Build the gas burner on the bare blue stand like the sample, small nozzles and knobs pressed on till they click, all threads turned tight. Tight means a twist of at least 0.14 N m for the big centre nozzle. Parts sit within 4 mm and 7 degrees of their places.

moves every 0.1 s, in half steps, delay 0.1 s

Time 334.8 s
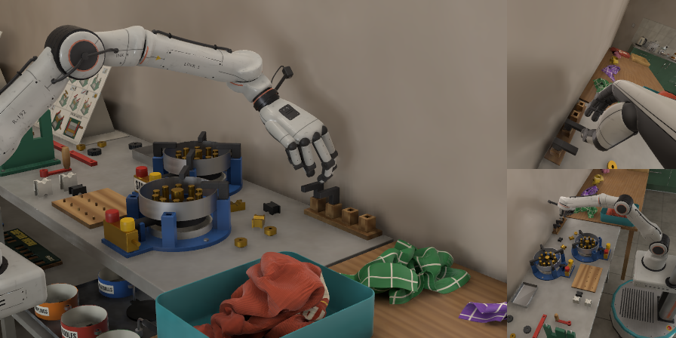C518 R534643683527595515563494423027t521542677i534591678m509591678r486557594l470555585e407562640

R503506500
R498502501
hold
hold
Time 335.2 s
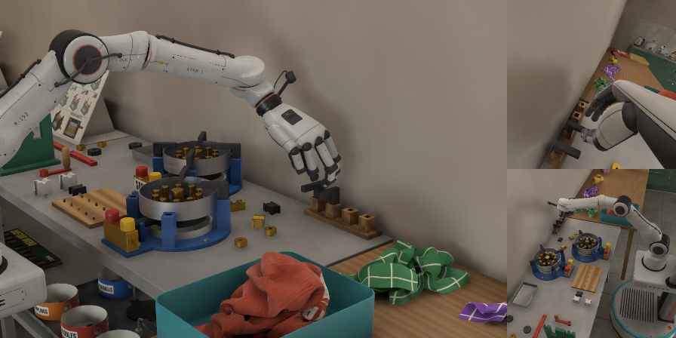C518 R535644683528595514563493422027t521542677i534591678m509591678r486557594l470555585e408563640

hold
hold
hold
R497498500
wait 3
R503518505500502500500
R509540509500506500500
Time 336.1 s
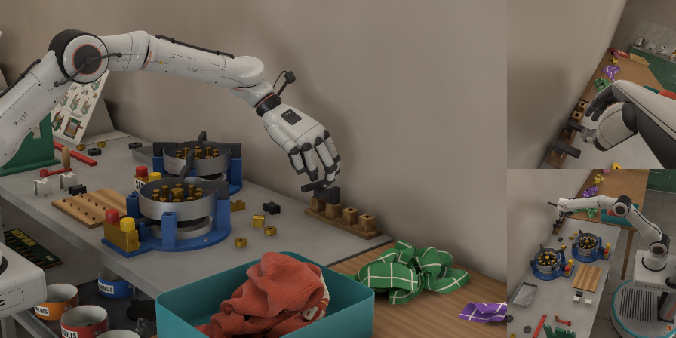C518 R535645683528595514562493422027t521542677i534591678m509591678r486557594l470555585e408564641

R506550508
R501540502
R498520497
hold
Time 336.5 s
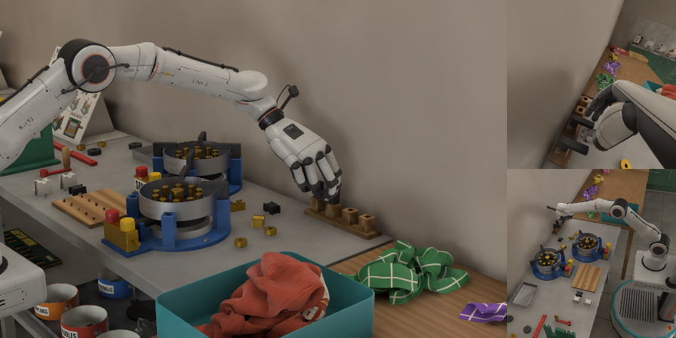C518 R536654684528595513561493421027t521542677i534591678m509591678r486557594l470555585e411568643

R497498500
Rt500503500i500498500m500498500
Rt500505500i500496500m500495500
Rt500505500i500496500
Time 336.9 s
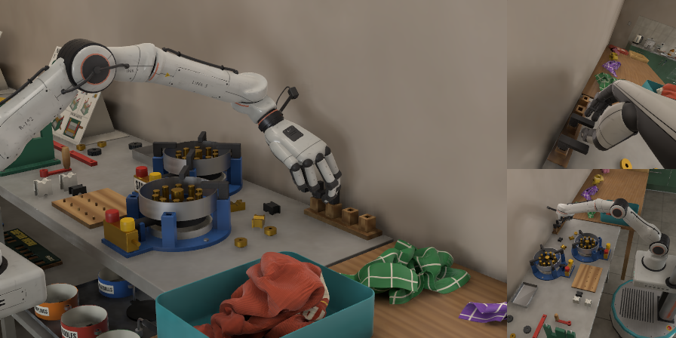C518 R536654684528595514561493421023t522545677i534589678m509589678r486557594l470555585e411568643

Rt500505500i500495500m500495500
Rt500504500i500495500m500495500
Rt500504500i500495500m500495500
Rt500504500i500495500m500495500
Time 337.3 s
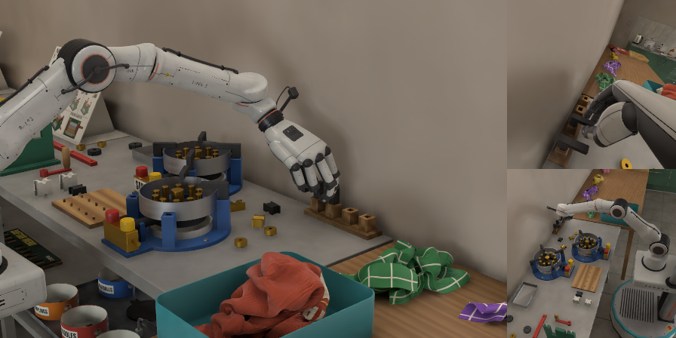C518 R536654684528595514561493421012t522550677i534583678m509583678r486557594l470555585e411568643

Rt500501500i500499500m500499500
R499498498t500511496i499495498m500496497r500501498l500500498
Rt502523492i498490496m499491495r500500496l500500496
Rt503530488i497486494m499487493r500500496l501500496
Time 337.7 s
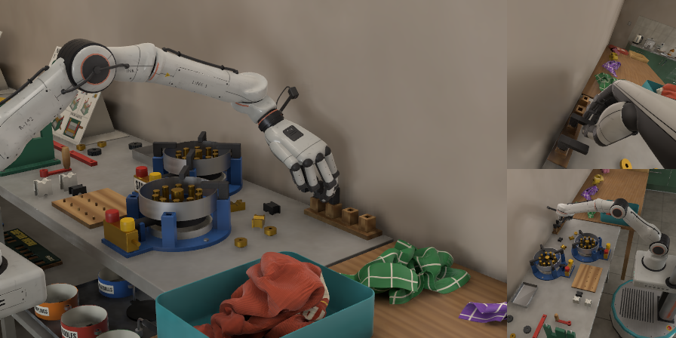C518 R536654684528595514561493421009t522552676i534582678m509582677r486557592l470555583e411568643

Ri497487495r500500496l501501496
Ri497486495m499486494r500500496l501501496
Rr500500496
Rr500501496l500501497
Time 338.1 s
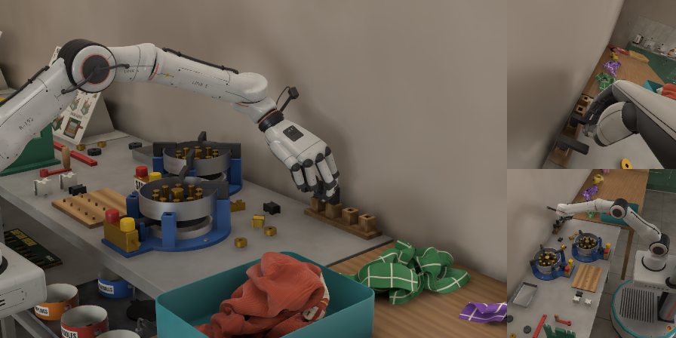C518 R536654684528595514561493421008t522552676i533582678m508581677r486557587l470556578e411568643

R499492498r499501496l500501497
R499470498
R499444498r499501496l500501497
R497420500
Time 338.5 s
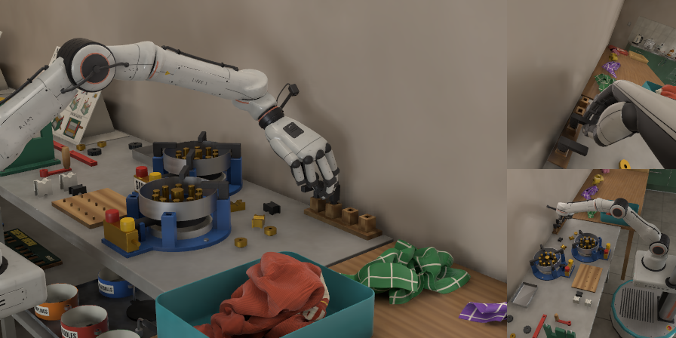C518 R536651684528595514561493421008t522552676i533582678m508581678r486557583l470558575e411568643

R494412499
R484414499500492500500r500502499l500501499
R473424497500482500500
R461448493500474500500
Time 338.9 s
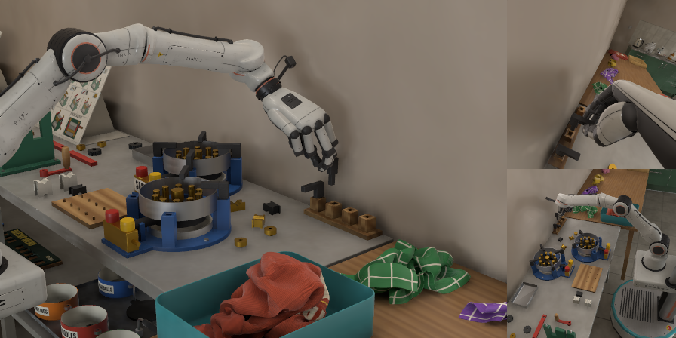C518 R533631684527595515566493425008t522552676i533582678m508581678r486559580l469559572e405559639

R448474492502466499500r500502499
R441488493502462499500
R441486493500462500500
R444486493500464500500
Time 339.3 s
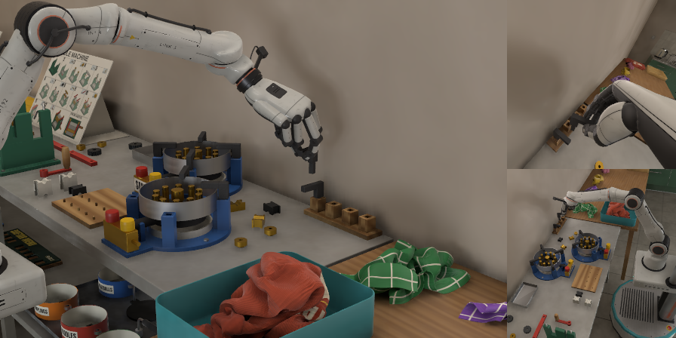C518 R522627683523595522583493445008t522552676i533582678m508581678r486561579l469559572e392545629

R444488493501462502500
R444488493501462502500
R444486493500464500500
R444486493500462500500
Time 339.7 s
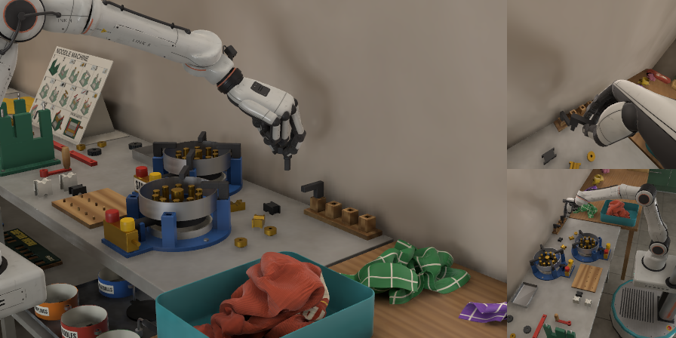C518 R509625683516595527595493470008t522552676i533582678m508581678r486561579l469559572e380537620

R444486493501462502500
R445488495501464502500
R446488496501464502500
R449490497501464502500t502527490
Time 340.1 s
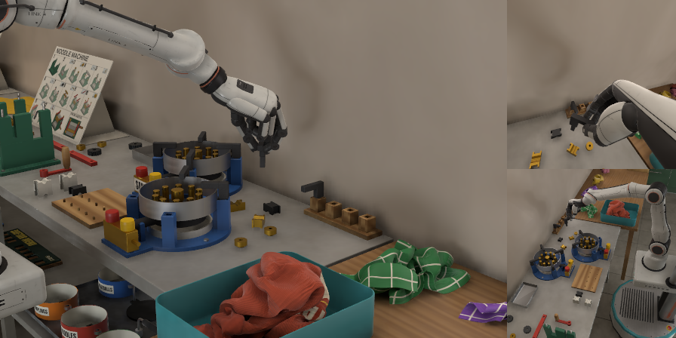C518 R497623682508595530600493498008t522552676i533582678m508581678r486561579l469559572e371533613

R452492495501466502500
R451494496501466502500
R451494496501466502500
R449496497502464503500
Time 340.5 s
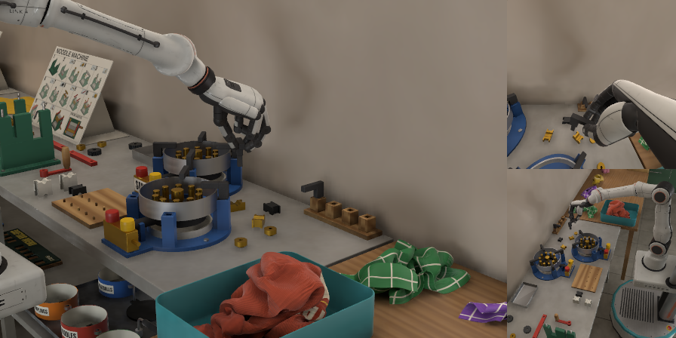C518 R486623681500595531597493523008t521552676i533582678m508581677r486561579l469559572e365532609

R447496498502462503500
R446496499501462502500
R443496499501462502500
R443498499501460502500
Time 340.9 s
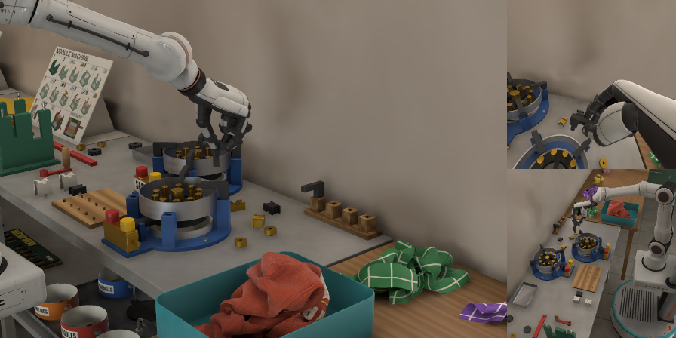C518 R474622680492595529587493548008t521552676i533582678m508581677r486561579l469559572e361531607

R446496499502460503500
R444496498502460503500
R443498499502462503500
R443498499500462503500
